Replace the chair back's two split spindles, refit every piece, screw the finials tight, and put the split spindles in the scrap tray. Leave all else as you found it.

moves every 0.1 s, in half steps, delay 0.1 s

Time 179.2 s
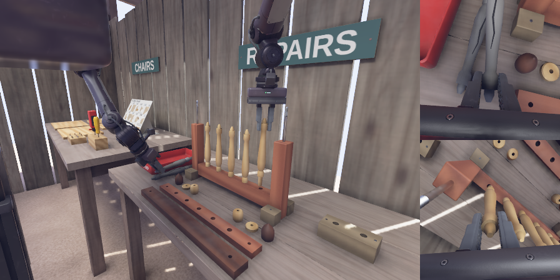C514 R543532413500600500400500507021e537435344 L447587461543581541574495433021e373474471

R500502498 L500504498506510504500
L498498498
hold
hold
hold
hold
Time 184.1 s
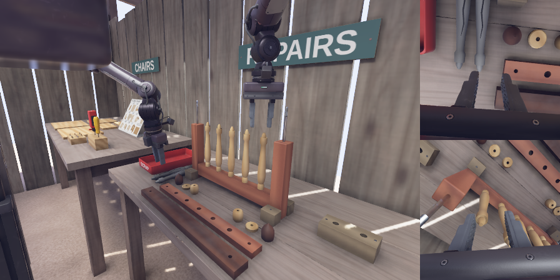C514 R538527406500600500400500507040e538433336 L449573454508599507567500426031e382469474

R449524439500494500520e504510458 L507494484494462506500
R459542444500480500500e502512472 L509500484498456502500
R467556450500470500500 L513502483500452500500
R476568457500464500500 L515504479500446500500
R484576459500464500500 L519506477500438500500
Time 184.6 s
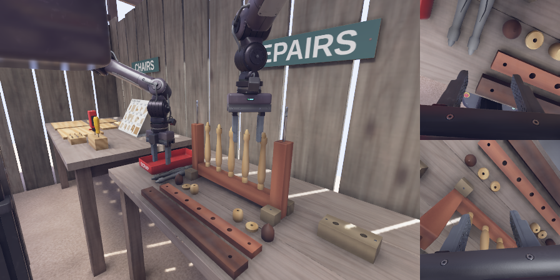C514 R526536390500600500400500494060e540436324 L451572449500600500588500453060e388472473

R488578461500464500500 L522512471500432500500
R488578461500464500500 L524512469500430500500
R486576461500464500500 L520510471502432500500
R486576461500464500500e496544494 L517510475502432500500
R484576463500464500500e496546492 L515512479500436498500
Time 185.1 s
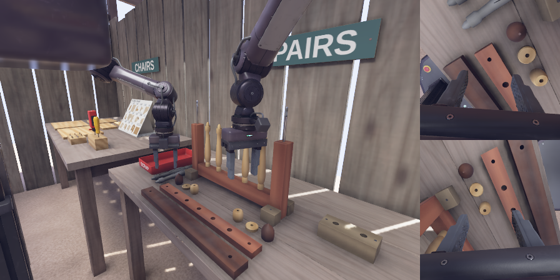C514 R522558380500600500408500460060e540445322 L458575441500600500599500514060e394480468

R486578465500464500500e494548492 L511512483500440498500
R490578471500470500500 L509514484500444500500
R491576477502480500500e490550503 L511522487500456500500
R493570488502490498500e490548505 L511544483500476500500
R496558494e491538514 L511558483
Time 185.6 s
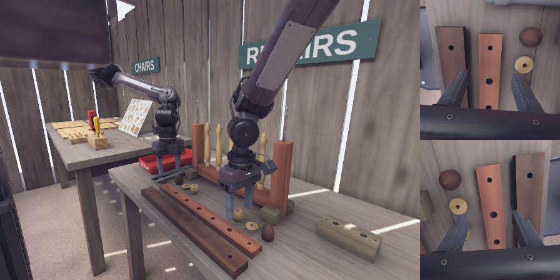C514 R520580371499600500424499435060e538459320 L462579437500600500577500563060e397486464

R498538500500500500500e493526514 L505550490
R498522500e495516510 L500530498
L500512500
hold
hold
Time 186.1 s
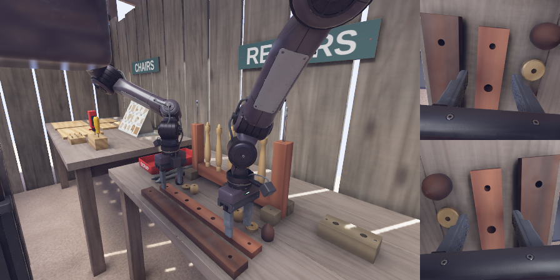C514 R519590370500600500425500434060e536465322 L464590434500600500575500566060e400490460

hold
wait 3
R498498502 L496498502
hold
L498500500
hold
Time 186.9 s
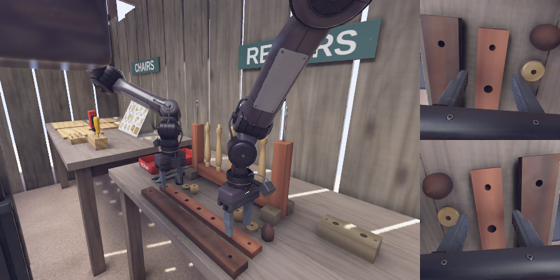C514 R519590371500600500425500434060e536465322 L463590435500600500575500566060e399490460

R498500498
R498506498 L498506500
R498516498 L498514500
R498524500 L498524498
R496530500 L498530498
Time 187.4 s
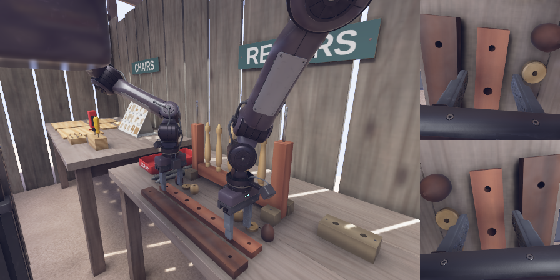C514 R519593371500600500425500434060e536466323 L464593435500600500575500566060e400491459

R498526500 L498526498
R498518500500500500460 L498518500500500500460
R498510500500500500460 L498512500500500500460
R498504500500500498460 L498506500500500498460
hold
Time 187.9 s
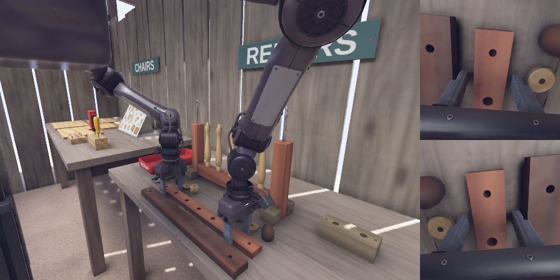C514 R519598371500600500425500434060e535470325 L464598434500600500575500566060e401493457

L496498500500500500500
R498498498500500500460 L496498500500500500460
R498498498500500500490 L498498500500500500490
R498498500500500500490 L498498500500500500490
R498498500500500500490 L498498500500500500490
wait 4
R498486500 L498486500
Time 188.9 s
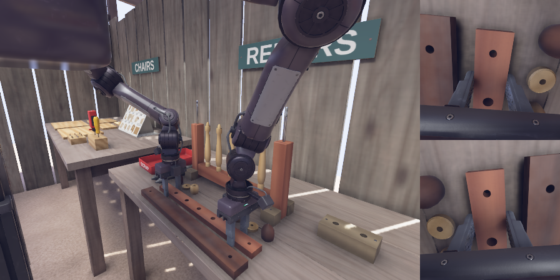C514 R519598371500600500425500434041e534470326 L463599434500600500575500566042e401493457

R498468500 L498468500e501486512
R500440500 L500440500e499478520
R500416500 L498416500e495474524
R502400504 L500400504e495470526
R504394508 L503394510e504456532
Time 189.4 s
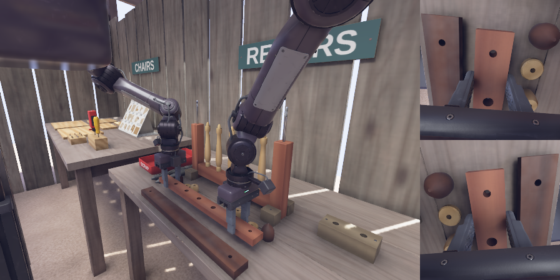C514 R519586371500600500425500434041e537463321 L464586435500600501575500566042e399489461

R505392514e509446478 L507392514e518434539
R509392519500500502500e507448484 L509392519e524416541
R509394521e505454488 L509394521e524406539
R507394518e503458488 L509394519e522400533
R507392518e500458492 L507392518e519398525
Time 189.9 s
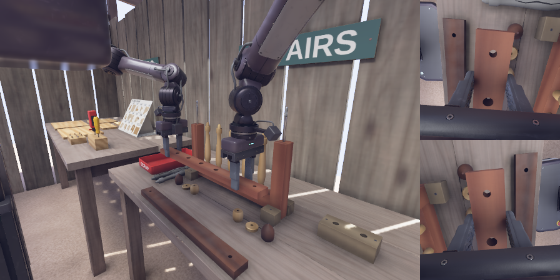C514 R522557375500600500425500434041e539449314 L466557439500600501575500566042e403470471

R507392518e500458496 L507392518e513394519
R509394519e500458502 L507394518e507392512
R509394519e500446508 L509394519e502390502
R509394521e495426514 L509394521e500392496
R511396523e491416520 L513394523e497394488
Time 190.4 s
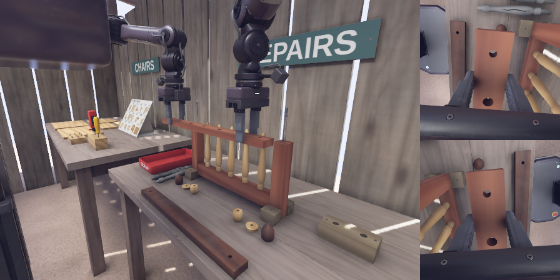C514 R524528380500600500425500434041e539436311 L469528444500600500575500566042e406440476

R520404529e486416527 L520404529e501398478
R532420540e484422541 L532420540e510406471
R549442555e489444557 L549444555500500500500e526422463
R562464568e494468570 L562464568e542448462
R568484572e496486578 L568482572e554482469
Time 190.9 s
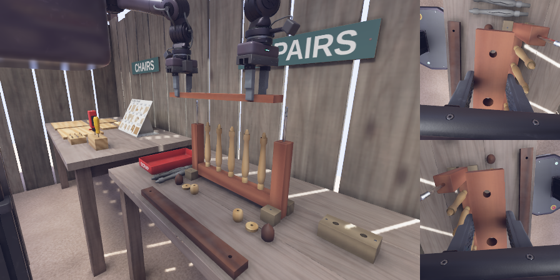C514 R532505390499600500425500434041e535416319 L476505454500600499575500566042e407414470

R566498568e495496580 L566496568e560504475
R551510551 L551510553e553516481
R530520534 L530520534e541520486
R513524515 L513524517
R502524504 L502524504
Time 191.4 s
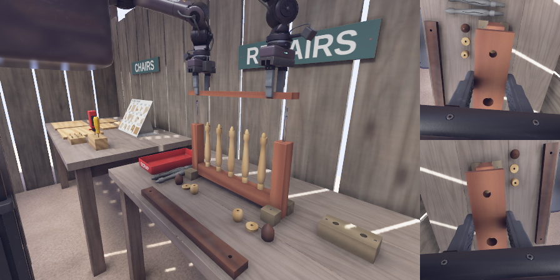C514 R548505407499600500425499434041e534416335 L492506470500600499575501566042e420414464

R498516498 L498516500e512522503
R498504498
R498498500498500498500
hold
R496498498
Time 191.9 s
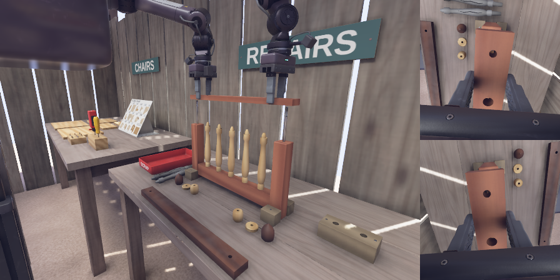C514 R549509407499600501425500434041e535417337 L493509471500600499576500566042e421417465

hold
R494498496 L494498496
hold
hold
hold
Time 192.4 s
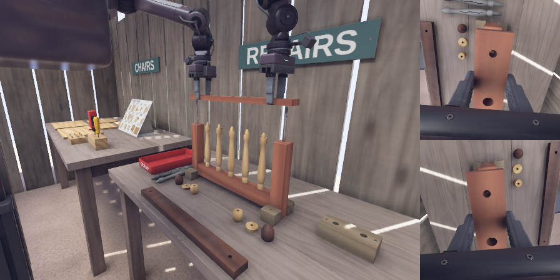C514 R549509407499600501425500434041e535417336 L493509471500600499576500566042e421417465

L496498500
R496502500 L496500500
R496506500 L496504500
R498508500 L496508500
R498508500496500498500 L496510498
R498510498 L496510498
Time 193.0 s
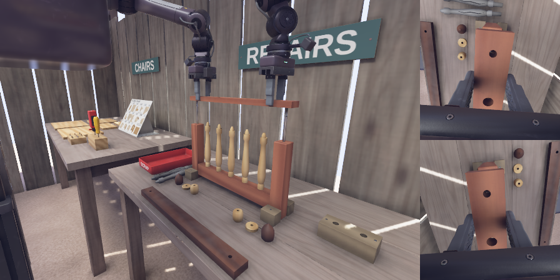C514 R549511407499600501425500434041e535418337 L493511471500600499575500566042e421418465

R496510498498500498500 L496508498
R496508496 L496508496
R496508496 L496508496502500500500
R496510496 L496510496
R496510496 L496510496
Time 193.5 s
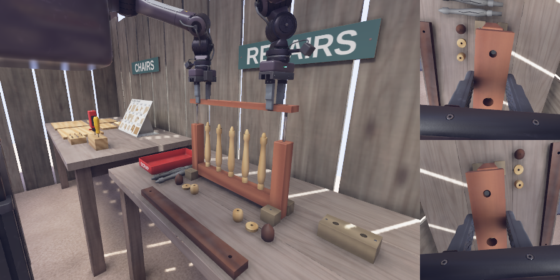C514 R549514407500600500425500434041e535419337 L493514471500600500575500566042e421419466

R496508496 L496510496
R496508496 L496510496
R496510496 L496510494
R496508496 L496508494
R496506496 L496506494
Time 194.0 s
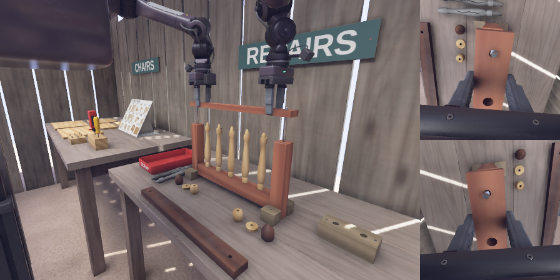C514 R549517407500600500425500434041e536421337 L493517471500600500576500566042e422421466

R496504500 L496506498
R498504504 L496504502
R498504508 L496502506
R497504510 L497504510
R498504508
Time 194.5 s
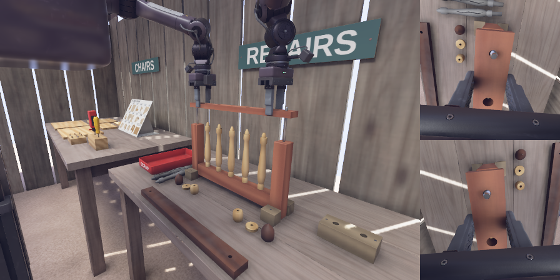C514 R549518407500600499425500434041e535422339 L493518471500600500575500566042e422422466

R498500506
R498500504 L496500502
R498504500 L496502498
R496504498 L496504496
R496500498
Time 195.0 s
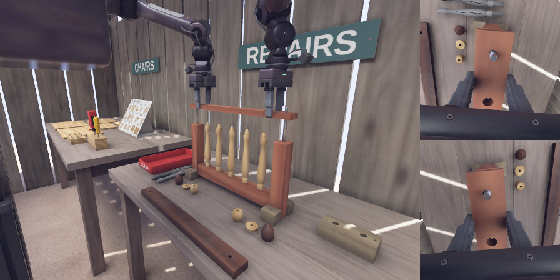C514 R549519407500600499425500434041e535422339 L493519471500600500575500566042e422422466

hold
hold
R496504500 L496506498
R496518500 L496518500
R498530500 L498530500
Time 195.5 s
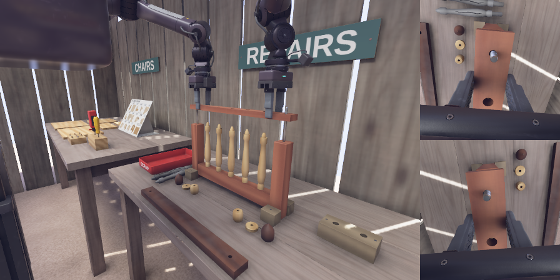C514 R549520407500600500425500434041e536422339 L493520471500600500575500566042e422423466

R498540500 L498540500
R496544498 L496544498
R496542498 L496542498
R498534498 L498534498
R498526500e501526512 L496528500
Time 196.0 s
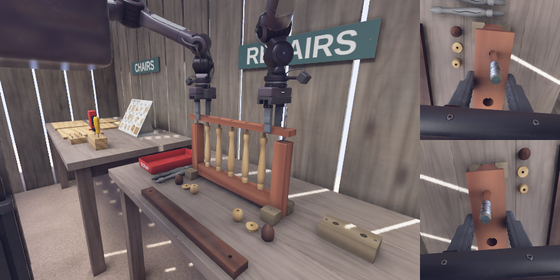C514 R549532407500600499425500434041e537428341 L493532471500600500575500566042e424429466

R496518500 L496518500e510508495
R496512498500500500519 L496514498500500500519
R496506498
R498502500 L496504500
hold
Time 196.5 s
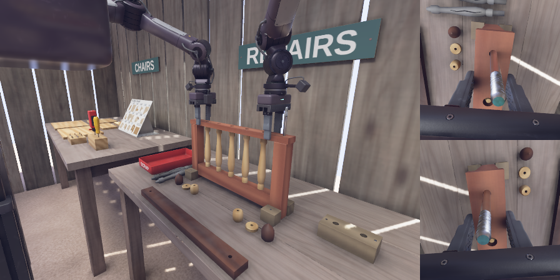C514 R549536407500600499425500434041e537432342 L493536471500600500575500566042e426431466

hold
hold
R496498498 L498498498
hold
hold
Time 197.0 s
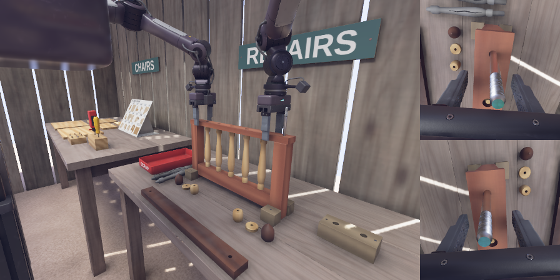C514 R549536407500600499425500434060e537432342 L493536471500600500575500566061e426432466

hold
hold
hold
R498498500 L498498500
R500498500
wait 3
